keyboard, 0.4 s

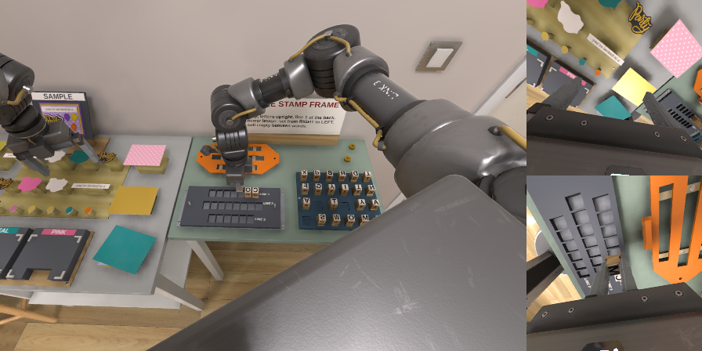R -75 635 409, 0 100 0, 3 0 100, 20. L -517 511 389, 0 100 0, 92 0 39, 110. Base. Head -28 55. Camera 716, 0 82 57, 100 0 0

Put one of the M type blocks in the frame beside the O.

R> d1 f15 x20
